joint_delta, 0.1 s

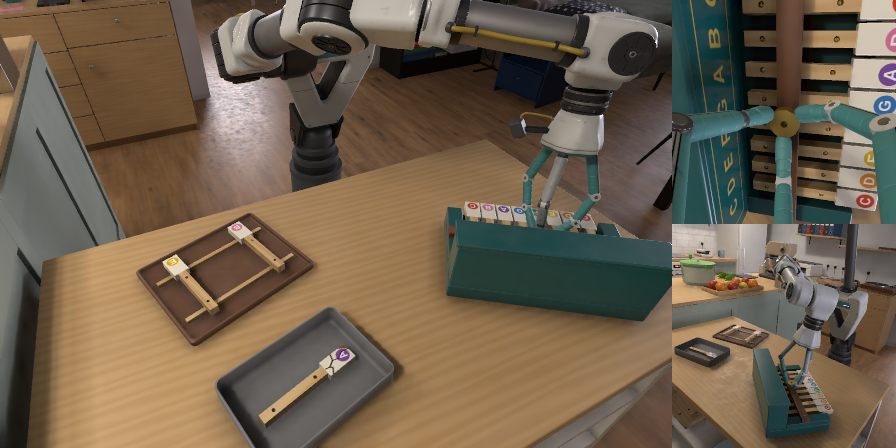R joints 134 -8 -117 53 -62 83 116, 690 156 74, 16 -11 -98, -45 88 -17, 22, tips 0 -17 199, 15 9 198, -15 8 199. Torso joints 138. Base. Camera 1036 -367 536, -70 29 -65, 39 92 0

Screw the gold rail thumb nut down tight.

R513496473505529486836485t500505498i494497498m506497498 B500500500
